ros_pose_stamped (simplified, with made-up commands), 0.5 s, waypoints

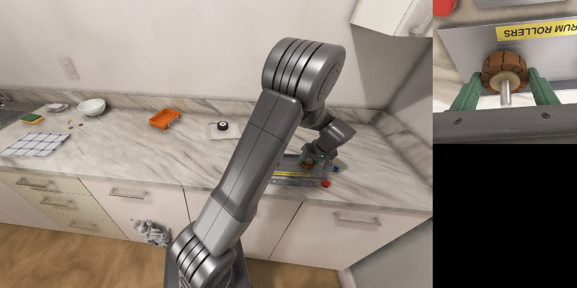R 381 -476 44, 34 -7 -94, 22 98 0, 61. Base. Camera -86 -14 600, 75 -10 -66, -13 -99 0
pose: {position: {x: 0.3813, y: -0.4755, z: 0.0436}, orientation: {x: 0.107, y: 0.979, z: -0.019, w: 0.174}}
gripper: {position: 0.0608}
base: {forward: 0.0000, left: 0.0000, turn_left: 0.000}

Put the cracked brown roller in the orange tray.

pose: {position: {x: 0.3807, y: -0.4757, z: 0.1013}, orientation: {x: 0.107, y: 0.979, z: -0.019, w: 0.174}}
gripper: {position: 0.0508}
base: {forward: -0.0001, left: -0.0002, turn_left: 0.000}
